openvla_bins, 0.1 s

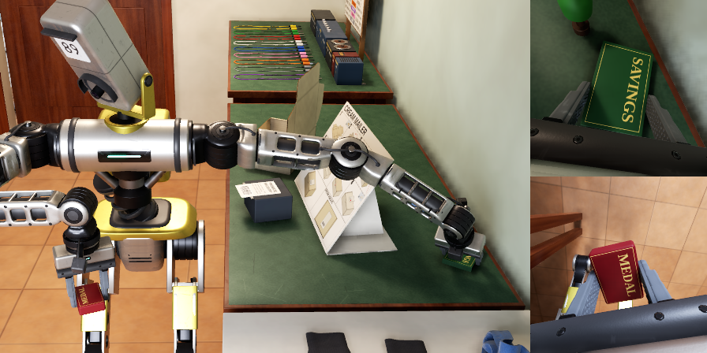R -357 244 1308, -2 90 44, -92 16 -37, 51. L 502 201 1646, 30 46 83, 86 24 -44, 74. Base. Camera 915, 3 -90 -44

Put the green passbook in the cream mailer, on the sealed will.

128 128 128 128 128 128 98 128 121 124 128 128 128 151 128 128 128
